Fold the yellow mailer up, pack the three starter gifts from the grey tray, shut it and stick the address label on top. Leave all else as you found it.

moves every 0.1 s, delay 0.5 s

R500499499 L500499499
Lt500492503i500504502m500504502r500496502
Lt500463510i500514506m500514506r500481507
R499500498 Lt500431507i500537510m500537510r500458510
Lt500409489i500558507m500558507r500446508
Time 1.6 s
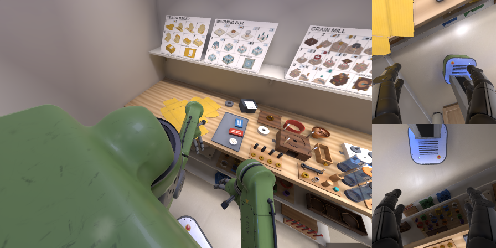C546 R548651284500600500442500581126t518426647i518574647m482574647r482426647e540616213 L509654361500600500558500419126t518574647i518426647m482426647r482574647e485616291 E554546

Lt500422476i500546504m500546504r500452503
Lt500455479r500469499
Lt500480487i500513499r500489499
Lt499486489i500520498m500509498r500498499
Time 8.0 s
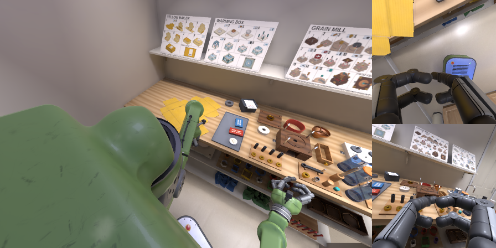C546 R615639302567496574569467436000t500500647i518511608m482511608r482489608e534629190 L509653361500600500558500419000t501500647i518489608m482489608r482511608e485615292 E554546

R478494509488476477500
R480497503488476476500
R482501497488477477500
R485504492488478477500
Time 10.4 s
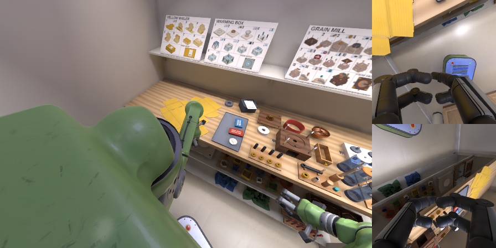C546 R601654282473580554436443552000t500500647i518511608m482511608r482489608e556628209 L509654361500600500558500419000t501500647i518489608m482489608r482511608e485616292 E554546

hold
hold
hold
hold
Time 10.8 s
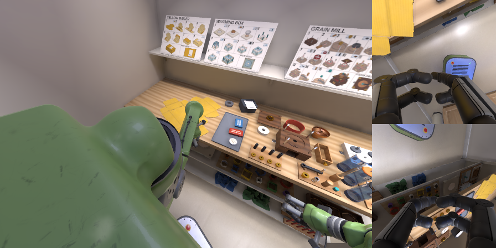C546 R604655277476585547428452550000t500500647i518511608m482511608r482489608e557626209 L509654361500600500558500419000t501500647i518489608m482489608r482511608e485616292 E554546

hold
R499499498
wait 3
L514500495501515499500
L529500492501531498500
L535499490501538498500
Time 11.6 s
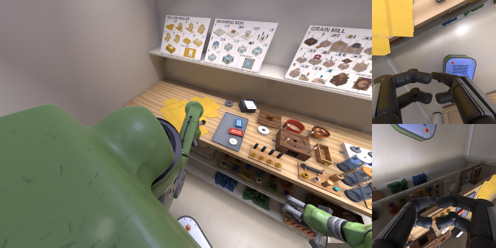C546 R604655277476585547428452550000t500500647i518511608m482511608r482489608e557626209 L509654361500600500558500419000t501500647i518489608m482489608r482511608e485616292 E554546

L535499490502538498500
L535500490502537497500
L535500491502537497500e508503503
Re502502501 L534499491503537498500e509498503
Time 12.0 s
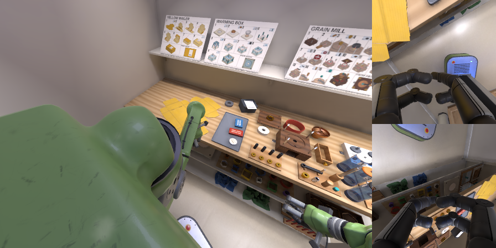C546 R604655277476585547428452550000t500500647i518511608m482511608r482489608e557626209 L513654360501600501545500411000t501500647i518489608m482489608r482511608e485617291 E554546

L534500491503538498500e509497502
L534500490503538498500
L535499490503537498500e512501505
L535499491504537498500e513501505
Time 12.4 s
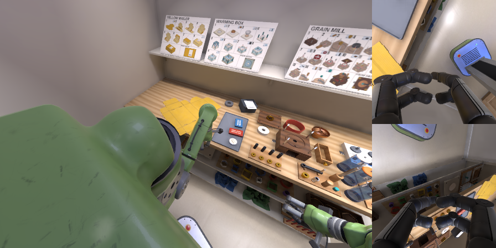C546 R604655277476585547428452550000t500500647i518511608m482511608r482489608e557626209 L530654355505600502484503401000t501500647i518489608m482489608r482511608e489619293 E554546

L535500491504537498500
L534500491505537498500
R499499499500499500500 L534499491505538498500
L534499490505538499500
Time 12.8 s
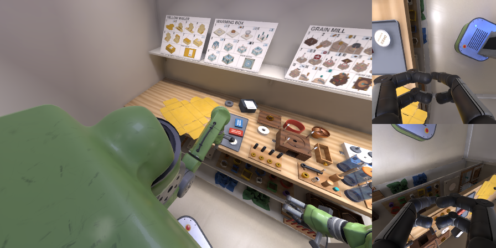C546 R604655277476585547428452550000t500500647i518511608m482511608r482489608e557627209 L543654352507600503440507421000t501500647i518489608m482489608r482511608e493619294 E554546

R499499499500500500500 L535499490505537499500
L535500490506537499500
L534500491506537499500
L534499491507537499500
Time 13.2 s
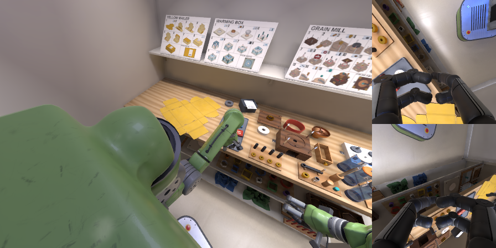C546 R604655277476585546428452550000t500500647i518511608m482511608r482489608e557626209 L560654348512599504405512472000t501500647i518489608m482489608r482511608e500620297 E554546

L534499491507537498500
L534499491507537499500
L532499491507534499500
L520499494505521499500
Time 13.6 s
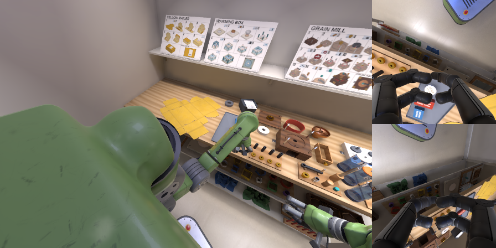C546 R604654276476585546428452550000t500500647i518511608m482511608r482489608e557626209 L574654345514599505403513520000t501500647i518489608m482489608r482511608e507621299 E554546

L506499497502508499500
R499499500
hold
hold
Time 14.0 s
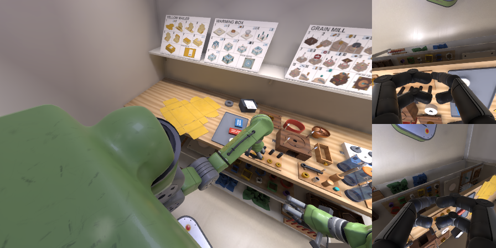C546 R604654276476585546428452550000t500500647i518511608m482511608r482489608e557626209 L589654341517598506428509569000t501500647i518489608m482489608r482511608e516622300 E554546

Le504505503
hold
hold
B500501500
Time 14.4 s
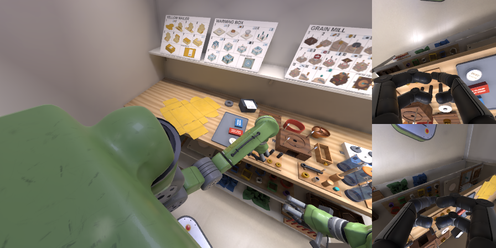C546 R604654277476585546428452550000t500500647i518511608m482511608r482489608e556626209 L592654340519598506438507578000t501500647i518489608m482489608r482511608e519622300 E554546

B499505499
B498511499
B498518498
B497524497
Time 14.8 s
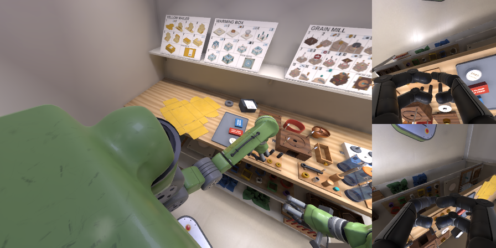C546 R604655277476585546428452550000t500500647i518511608m482511608r482489608e557626209 L593654340519598506437507578000t501500647i518489608m482489608r482511608e519623301 E554546

L497500503 B496529497
B495534496
B495539496
B494545495
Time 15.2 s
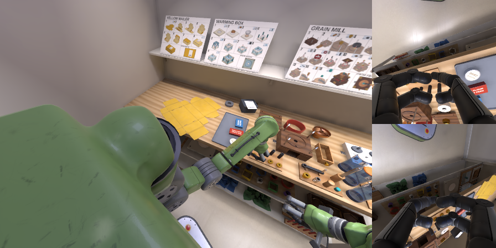C546 R603655277475585547428452550000t500500647i518511608m482511608r482489608e556626210 L592654341519598507437507578000t501500647i518489608m482489608r482511608e518623301 E554546

B493549494
B493553494
B493557494
B492561493
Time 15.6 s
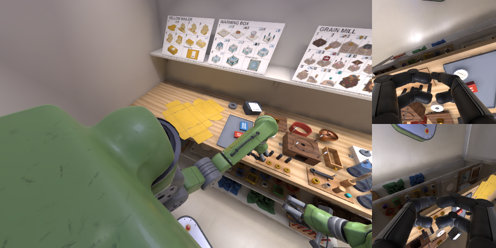C546 R604655277476585546428452550000t500500647i518511608m482511608r482489608e558626208 L592654341519598507437507578000t501500647i518489608m482489608r482511608e520623299 E554546

B492563492
B491565492
B491568493
B491569493
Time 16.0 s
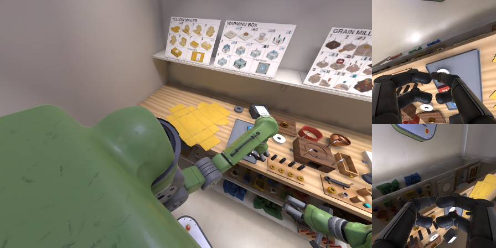C546 R604655277476585546428452550000t500500647i518511608m482511608r482489608e558626208 L592654341519598507437507578000t501500647i518489608m482489608r482511608e520623299 E554546

B491570492
B491570492
B491571492
B491570492
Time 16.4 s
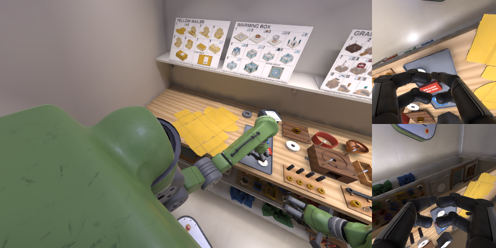C546 R604655277476585546428452550000t500500647i518511608m482511608r482489608e559626207 L592654340519598507437507578000t501500647i518489608m482489608r482511608e521623298 E554546

B491568492
B491566492
B491564492
B492561493
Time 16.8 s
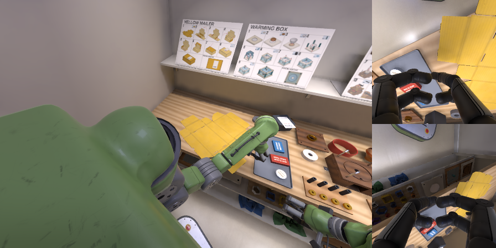C546 R604654277476585546428452550000t500500647i518511608m482511608r482489608e557626210 L593654340519598507437507578000t501500647i518489608m482489608r482511608e519623301 E554546

B492559494
B493555494
B493551494
B494547495
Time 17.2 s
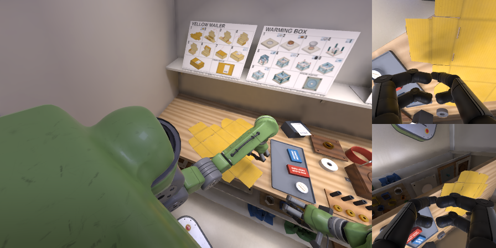C546 R604654276476585546428452550000t500500647i518511608m482511608r482489608e559626207 L593654340519598506437507578000t501500647i518489608m482489608r482511608e521623298 E554546

B495542495
B495536496
B496531496
B496526497
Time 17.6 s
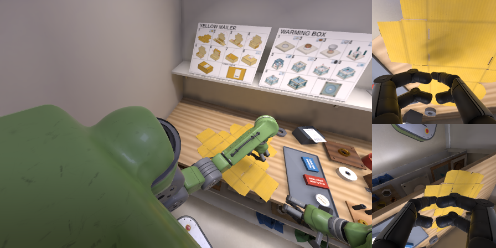C546 R604654276476585546428452550000t500500647i518511608m482511608r482489608e559626207 L593654340519598506437507578000t501500647i518489608m482489608r482511608e521623298 E554546

B497520498
R500500498 B498514499
B499508499
hold
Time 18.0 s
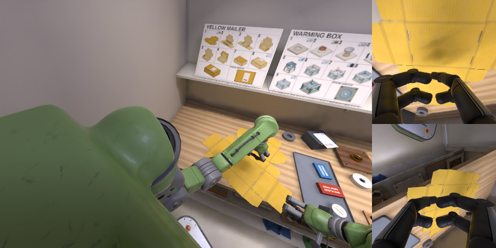C546 R604654276476585546428452550000t500500647i518511608m482511608r482489608e559626207 L593654340519598506437507578000t501500647i518489608m482489608r482511608e521623299 E554546

hold
R500516499 L499516499
R498533501500499500500 L497533501
R497539503 L495539503501499500500
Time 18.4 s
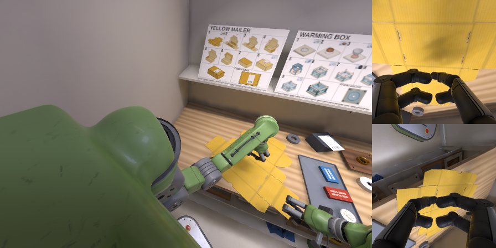C546 R604654276476585546428452550000t500500647i518511608m482511608r482489608e558626208 L593654340519598506437507578000t501500647i518489608m482489608r482511608e520623300 E554546

R498534504 L496534504
R499523502 L497522502
R499510500 L498509500
hold
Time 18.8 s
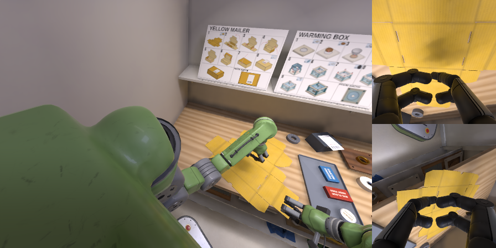C546 R604659277475585546428452550000t500500647i518511608m482511608r482489608e556628210 L592659341519598506437507578000t501500647i518489608m482489608r482511608e518624301 E554546

hold
R499499499
hold
hold
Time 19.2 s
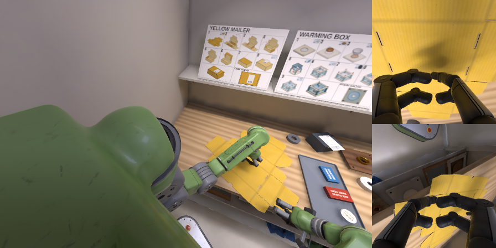C546 R604672278475585546428452549000t500500647i518511608m482511608r482489608e555633208 L591671341519598507437507577000t501500647i518489608m482489608r482511608e515630299 E554546

hold
hold
R498499500
L498499499
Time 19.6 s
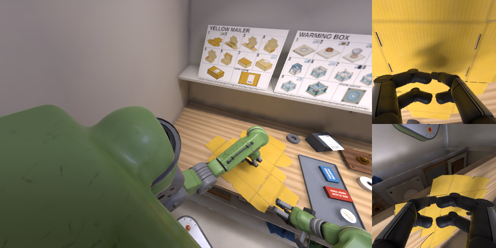C546 R604672278475585546427452550000t500500647i518511608m482511608r482489608e555633209 L591672342519598507437506577000t501500647i518489608m482489608r482511608e515630299 E554546

hold
hold
hold
R500501499 L499511498
R499502498 L499522496
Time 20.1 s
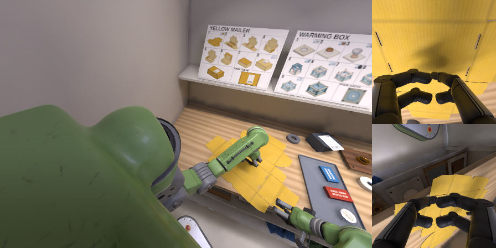C546 R603672278475585546427452550000t500500647i518511608m482511608r482489608e555633209 L591672342519598507437506577000t501500647i518489608m482489608r482511608e515630299 E554546

R498503498 L499524496
R498503498 L498518498
R499503498 L498514499
R499502498 L498512498t500501500
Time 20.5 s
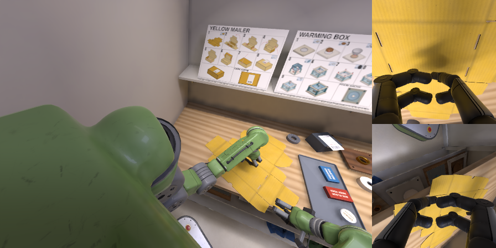C546 R603672278475585546427452550000t500500647i518511608m482511608r482489608e555633209 L591672342519598507437506577000t501500647i518489608m482489608r482511608e515631299 E554546

L498513497
R501501500 L499513497t500503502
R501501500
Lt500505503
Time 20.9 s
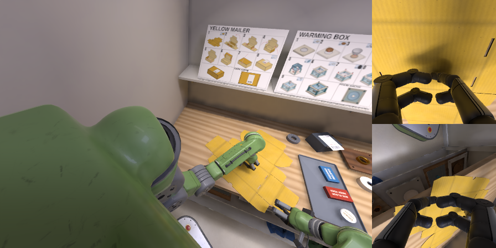C546 R603673277475585546428452550000t500500647i518511608m482511608r482489608e554634208 L591681341519598508437506577000t500498646i518489608m482489608r482511608e513633298 E554546

Lt500506503
Lt500507504
hold
Lt501507504
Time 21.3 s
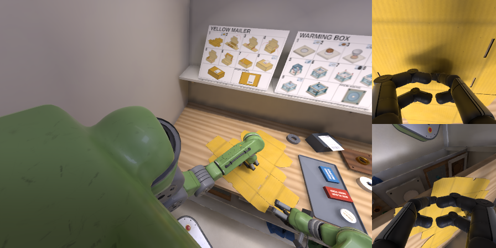C546 R604674277475585546427452550000t500500647i518511608m482511608r482489608e555634209 L592681342520598508437506577000t500496644i518489608m482489608r482511608e514634298 E554546

R502501500 Lt501508504
R503501501
Lt501508505
Lt501508505
hold
Lt501509505
R501504500
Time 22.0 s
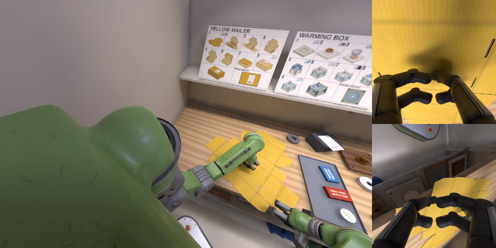C546 R604674277475585546427452549000t500500647i518511608m482511608r482489608e555634209 L592681342520598508437507577000t500498645i518489608m482489608r482511608e514634298 E554546

R502510500 L500512497t502510505
R502514500 L500511497
R500514501 Lt502510505
R499512502
R498510503
R498507505
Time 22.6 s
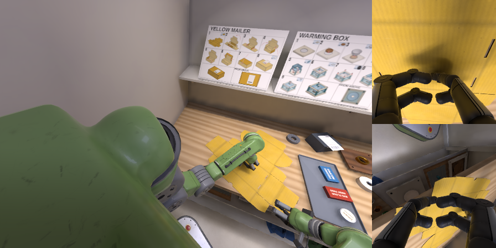C546 R604675278475585546427452549000t500500647i518511608m482511608r482489608e556634209 L592681342520598508437507577000t500498646i518489608m482489608r482511608e514634298 E554546

R496504506 Lt503509505
R495501507
R495501507 Lt503510505
R496497506
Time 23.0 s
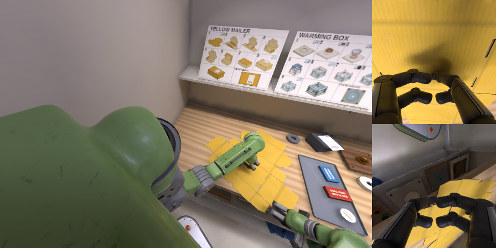C546 R604680278475585546427452549000t500500647i518511608m482511608r482489608e555636209 L592681341520598508437506577000t499500647i518489608m482489608r482511608e514634298 E554546

R497492505
R498488505
R497486505t500505498 Lt503508504
R496486506t500506497
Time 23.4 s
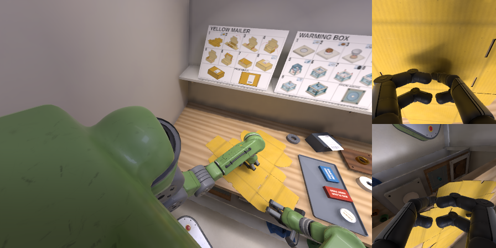C546 R602682280475585546427452550000t500500647i518511608m482511608r482489608e554637209 L592681341520598508437506577000t500500647i518489608m482489608r482511608e514634298 E554546

R495487507t500508497 Lt503508504
R494487509t500509496 Lt503507504
R493488511t500509496
R494492509t501509497
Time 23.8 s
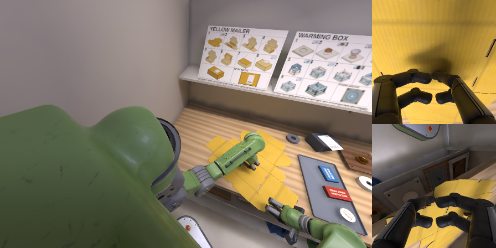C546 R601679281476586546427453550000t500496649i518511608m482511608r482489608e554636210 L592680341520598508437506577000t500501647i518489608m482489608r482511608e514634299 E554546

R496498506t501506498
Lt503507504
Rt501501500
Rt501499501
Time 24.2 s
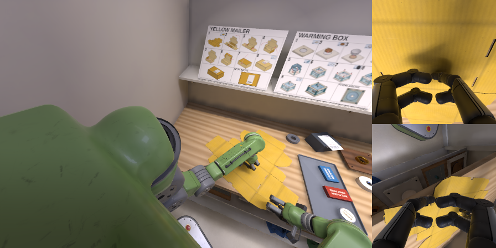C546 R600673283476586546427453550000t500497648i518511608m482511608r482489608e554634210 L592680341520598509437506577000t500501647i518489608m482489608r482511608e514634299 E554546

Rt501498502 Lt503507505
R502501497t501497502
R507498490t501496502
R511503487t500496502
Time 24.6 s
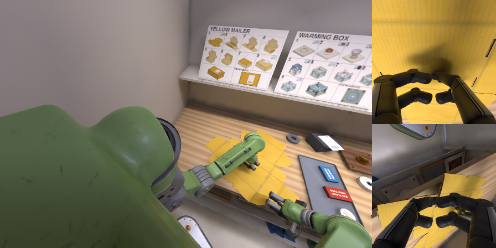C546 R599670285476585546427452550000t500506644i518511608m482511608r482489608e554633211 L592681341520598508437506577000t500500646i518489608m482489608r482511608e514634298 E554546

R510516489
R508526491
R507528493
R501522500 Lt503509504
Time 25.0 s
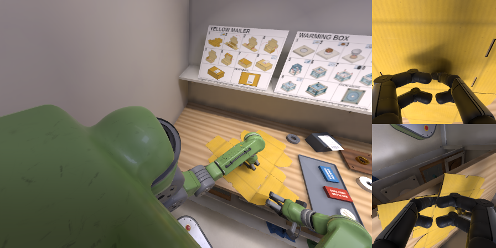C546 R599670284476585546427452549000t500504645i518511608m482511608r482489608e554633210 L592680341520598508437506577000t500500647i518489608m482489608r482511608e514634298 E554546

R490511513t500500499
R484497520
R484483519
R485476517
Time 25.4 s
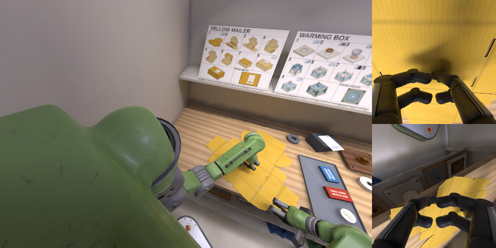C546 R603676279475585546427452549000t500500647i518511608m482511608r482489608e555635209 L592680341520598508437506577000t500499647i518489608m482489608r482511608e514634298 E554546

R485476518
R483483521 Lt502508505
R481490524t500502500
R480499525
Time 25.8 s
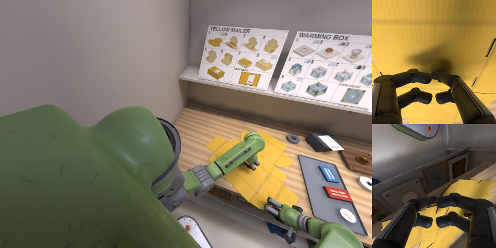C546 R600681283475585546427452549000t500500647i518511608m482511608r482489608e554636209 L592680341520598508437506577000t501500647i518489608m482489608r482511608e514633298 E554546

R480507525
R482515522t500503499
R485522518
R490521512
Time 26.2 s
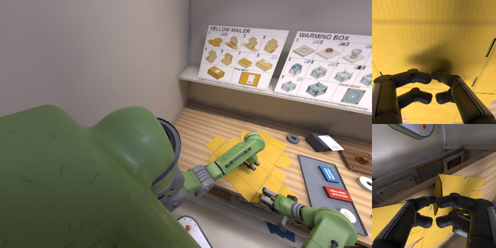C546 R593671291476585546427453550000t500499647i518511608m482511608r482489608e553634211 L592680341520598508437506577000t500500647i518489608m482489608r482511608e514633298 E554546

R496511506501500500500
hold
Rt500499500
hold
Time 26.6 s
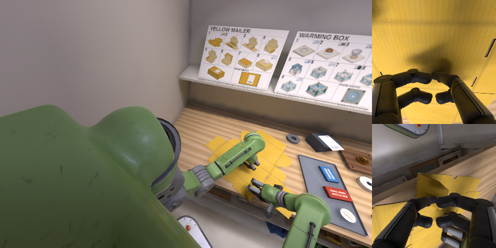C546 R585674301475585546427452550000t500500647i518511608m482511608r482489608e552634214 L592680341520598508437506577000t500500647i518489608m482489608r482511608e514634298 E554546

Rt500498501
R506493495
R516480486t500498501 Lt503509504
R526474480
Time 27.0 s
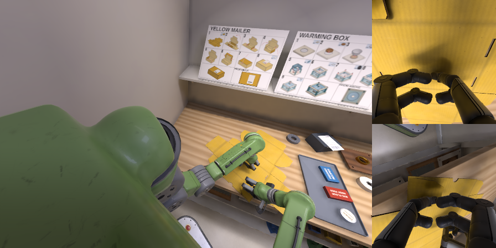C546 R582679304475585546427452549000t500502646i518511608m482511608r482489608e551636215 L592680341520598508437506577000t500499647i518489608m482489608r482511608e514634298 E554546

R533478479
R538487484e519494506
R543495492499502500500e524496511 Le499503499
R545501502499504500500
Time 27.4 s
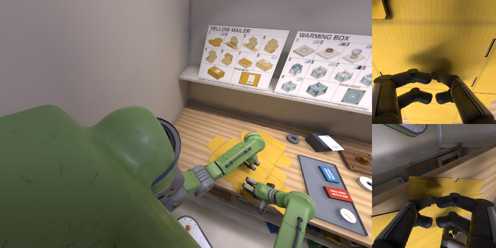C546 R583678303475585546427452549000t500501647i518511608m482511608r482489608e551636214 L592680341520598508437507577000t500499647i518489608m482489608r482511608e514634298 E554546

R545505511500506500500 Lt502508504
R545507516500507500500
R544508519500507499500
R545508519500507499500 Lt502508504
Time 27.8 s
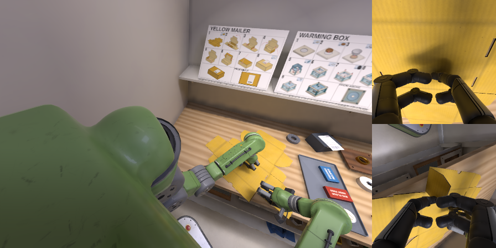C546 R596668295475585547427452549000t500500647i518511608m482511608r482489608e556632215 L592680341520598508437507577000t501500646i518489608m482489608r482511608e514633298 E554546

R544508519500507499500
R544507518500508499500 Lt502507505
R542507518500508498500
R533505514500506498500
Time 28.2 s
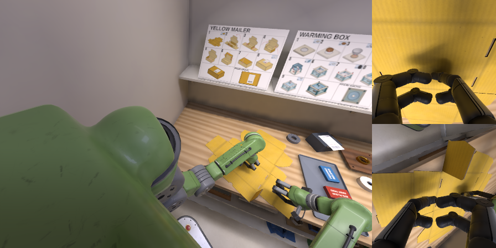C546 R615670298478585548432451554000t500500647i518511608m482511608r482489608e569629222 L592680341520598508437506577000t500500646i518489608m482489608r482511608e514633298 E554546

R518503508
R507502503
hold
hold
